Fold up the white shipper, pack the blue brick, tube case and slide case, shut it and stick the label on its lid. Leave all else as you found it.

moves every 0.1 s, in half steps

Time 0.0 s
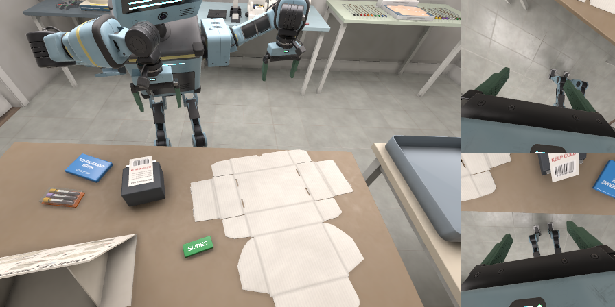C550 R448614394500600500403500476110e373574409 L553613446500600500403500476110e565577520

hold
R500494500e502512493 L500494500e497488503
R501478502e508522485 L501478502e491466506
R498462501e513518486 L498460501e488446509
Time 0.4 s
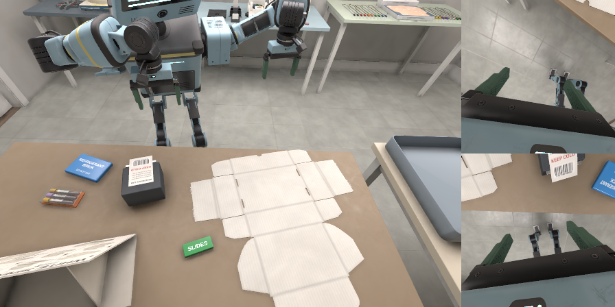C550 R448610395500600500403500476110e374576407 L553610446500600500403500476110e564574521

R498454501498500501500e514506490 L498454501e488440508
R500456500e515500494 L500458500e489442505
R501470498500500500500e512498497 L502470499e493450504
R501488498e509508495 L501484498e494468502
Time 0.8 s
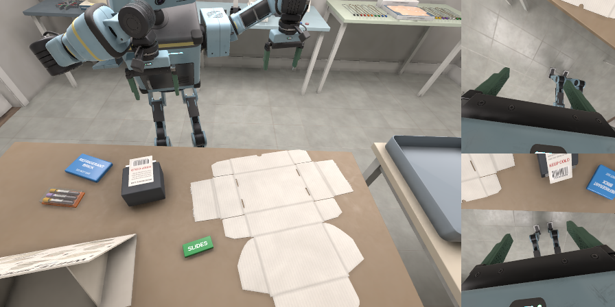C550 R448602395500600499403500476110e377577406 L553602446500600500403500476110e562561522

Re505512496
L500502500
hold
hold
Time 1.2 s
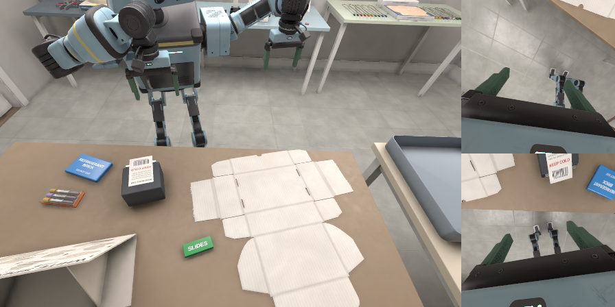C550 R448602395500600500403500476110e378578405 L553602446500600500403500476110e561560522

hold
B501501500
B503505500
B506509500
B510512499
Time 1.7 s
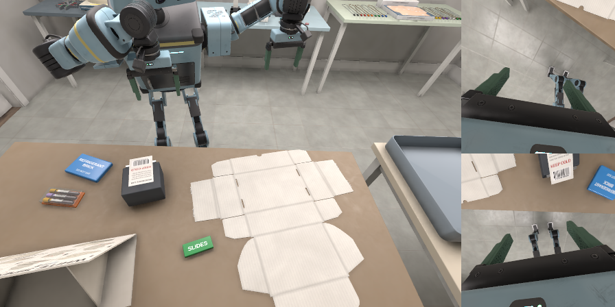C550 R450602394500600499403500476110e380578404 L555601445501600500403501476110e563560521

B513516499
B515520499
B517523499
B519525499
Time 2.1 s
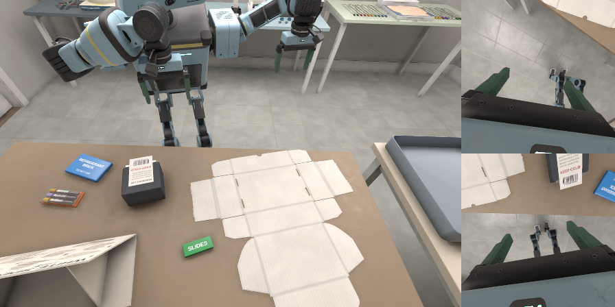C550 R459602389500600499403500476110e389578400 L564601441501600500403500477110e573560516

B521528499
B523531498
B525534498
B527535498
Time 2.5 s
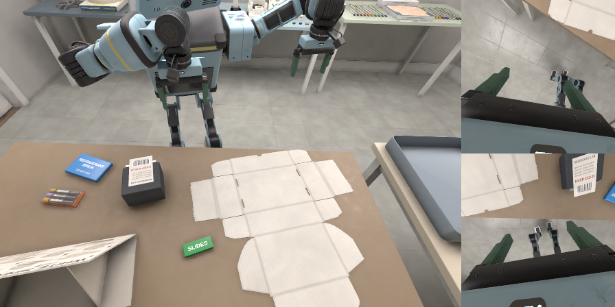C550 R474602383500600499403500476110e404578394 L579601433501600500403500477110e588560509

B528537498
B528537498
B528538498
B529539498
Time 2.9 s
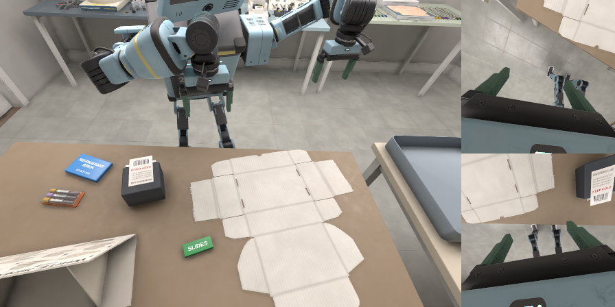C550 R492602374500600499403500477110e422578386 L597601424501600500403500478110e607560500

B529538498
B529538499
B528537499
B527536498
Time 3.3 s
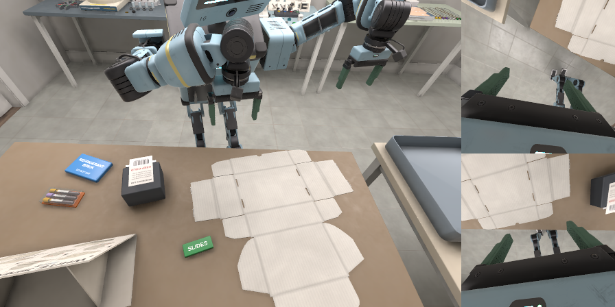C550 R510602366500600500403500477110e440578378 L616602415500600500402500478110e626560491

R500500500 B525534498
B524532498
B523530499
B521527499
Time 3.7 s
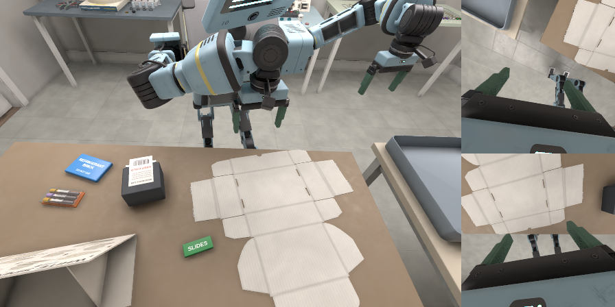C550 R524602359500600499402500478110e456578371 L630602408500600500402500479110e642560483

B518524499
B516521499
B514518499
B511515499
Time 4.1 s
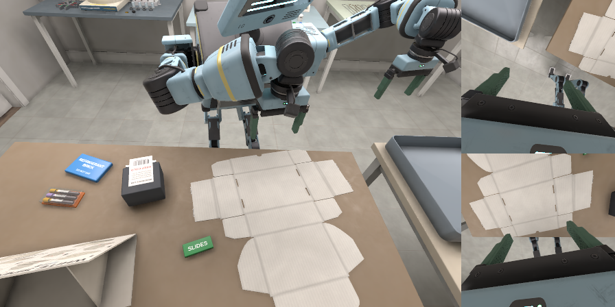C550 R537602353500600500402500478110e466578366 L643602402500600500402500479110e653560477

B508511499
B505507500
hold
hold
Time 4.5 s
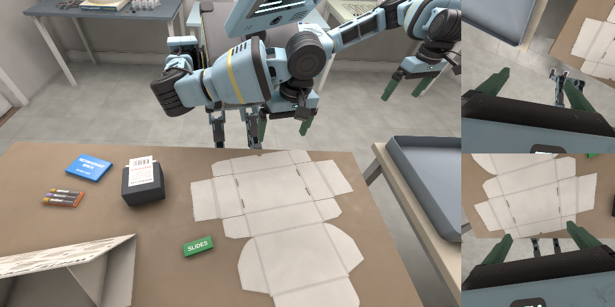C550 R540602351500600500402500478110e470578364 L646602400500600500402500479110e657560476

hold
hold
hold
R491510488511514489500e472504495
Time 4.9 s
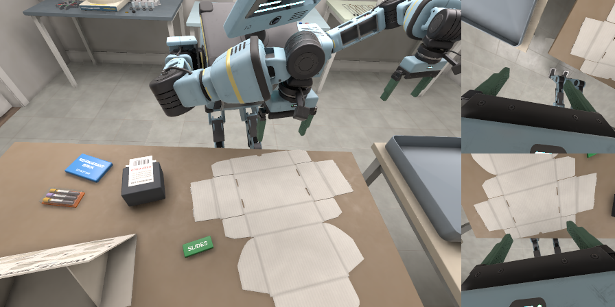C550 R540602352500600500402500478110e470578364 L646601400500600500402500479110e656560476

R482520478525528477500e443502495
R482524472537542467500e426512495
R490520472545554459500e425540491
R498506469551562453500e427558491
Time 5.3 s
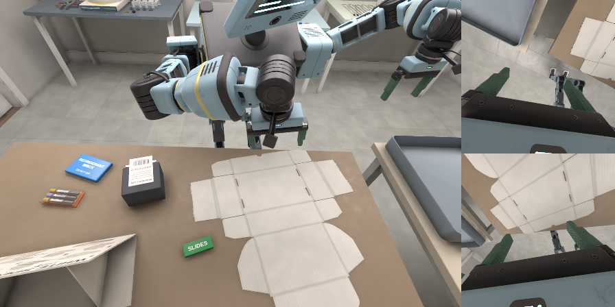C550 R537606346526594520404524511110e456582363 L646601400500600500402500479110e656560476

R503496466555564452496e431564496
R506478461558564453500
R504466455560564455500
R502458446561562456500
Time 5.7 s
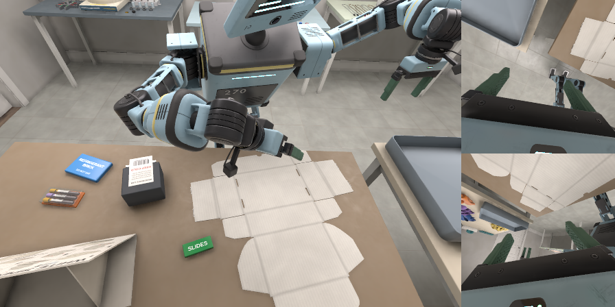C550 R538602338568565532434536566106e442595363 L646601400500600500402500479110e657560476

R497452437563562458500
R492446425565560457500
R486444417566558459497
R478444411569556458500
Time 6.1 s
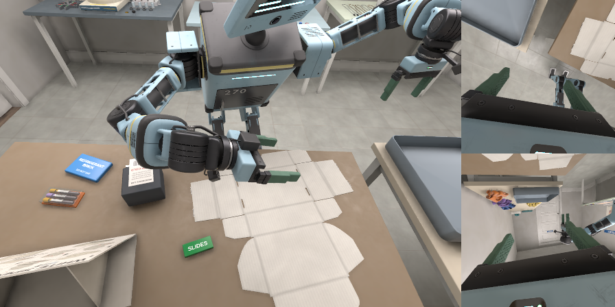C550 R537592324593531520475513596105e434604365 L646601400500600500402500479110e657560476

R470446405571554456500
R462456398571552456500e474520511
R454462394573550455500
R448472394575546455500
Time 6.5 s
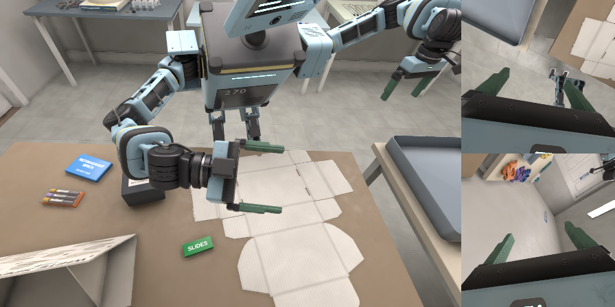C550 R528581300598494483512455588103e428609367 L646602400500600500402500479110e657560476

R442484395575544455497
R442498400575544455500
R441510404574542453500
R443524412574540453500
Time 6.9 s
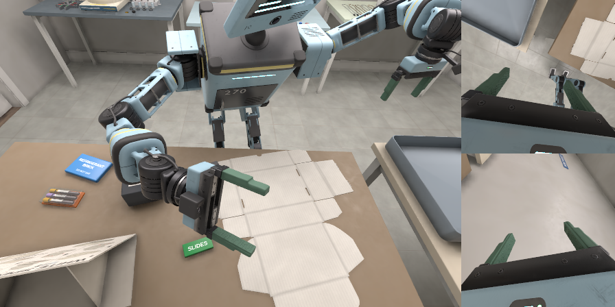C550 R515580278582483446510411544100e425608369 L646601400500600500402500479110e657560476

R447538419576540452500
R450554431576540452500
R455568442577538454497
R464576458573536457500
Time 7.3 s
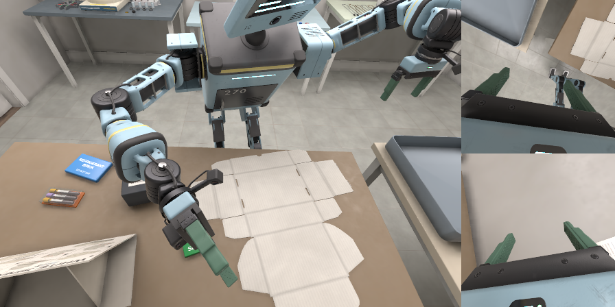C550 R505589264561494421484401496099e425594369 L646601400500600500402500479110e656560476

R474578472570536460500e529430498
R482580488565532466500e532438497
R492576500560528471500e537442498
R496572509559528473497
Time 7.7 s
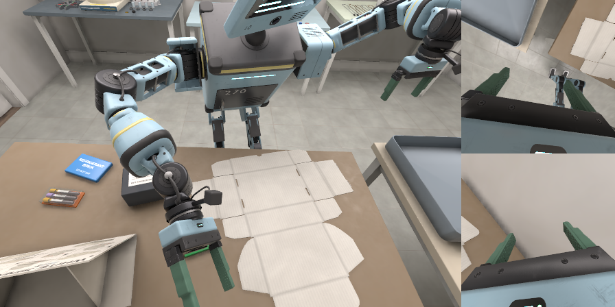C550 R500606259541522412452423458097e431582368 L646601400500600500402500479110e656560476

R501576520560530475500e539462498
R509574533558530476500e523494494
R515580546562530477500e516518489
R518588568571534479500e522516488
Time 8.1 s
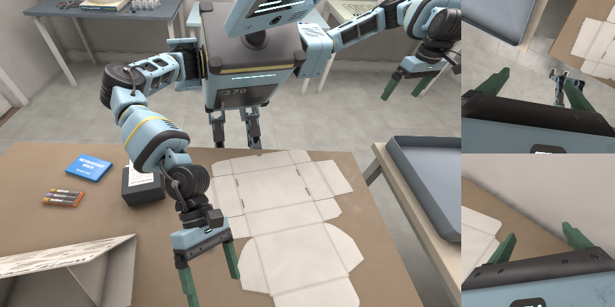C550 R500624265528556422426461445094e437579367 L646601400500600500402500479110e656560476

R527592590580538482500e530510490
R533578611584540487497e537502490
R532564624581540494500e539504489
R529546629575536502500e538498494
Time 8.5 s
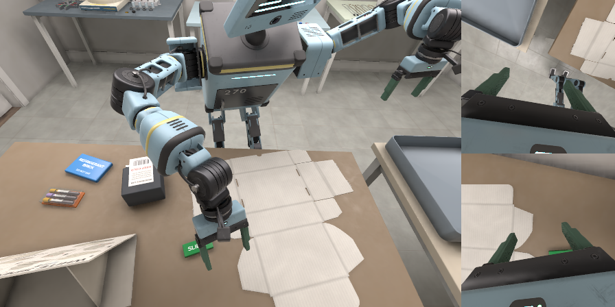C550 R506641288517590461409500459091e443580365 L646601400501600500402500479110e656560476

R524532624568530506500
R518514603555524510500
R511506578540516510500
R506502544522508506500
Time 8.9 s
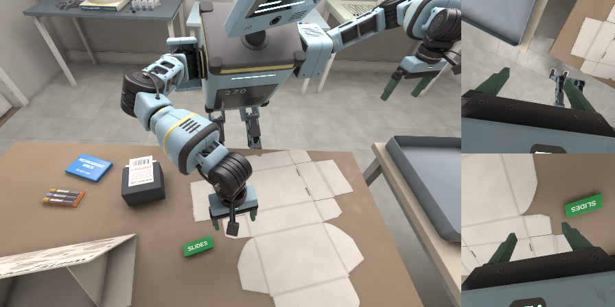C550 R510646311508600498403507477091e449580364 L646602400500600500402500479110e656560476

R500500515
hold
hold
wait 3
L502502501
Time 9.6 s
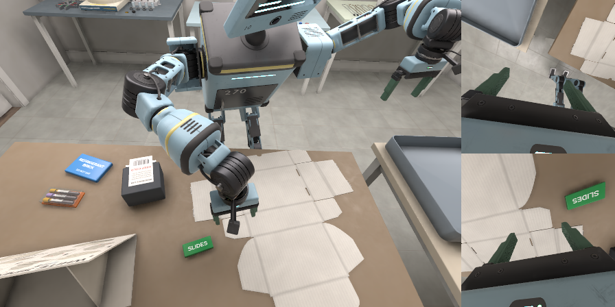C550 R510646312507600501403507479091e450580364 L646601400500600500402500479110e656560476

L507502504499496502500
L510504508497494505500
L515508508498492507500e508516514
L517512510496492509500e507518517
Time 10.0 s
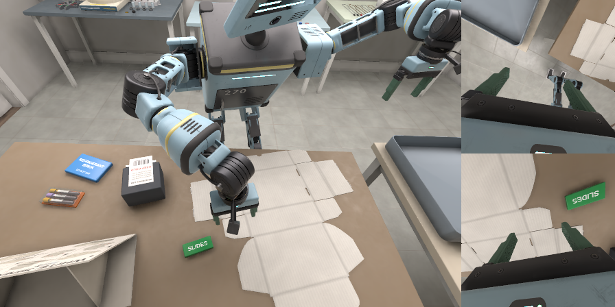C550 R510646312507600501403507479091e450580364 L648603402497600498403497475110e658563478

L520514511497490511500e510526520
L522518513495488514500e514536521
L524524512496488516500e515540523
L522530511497488518500e515546523
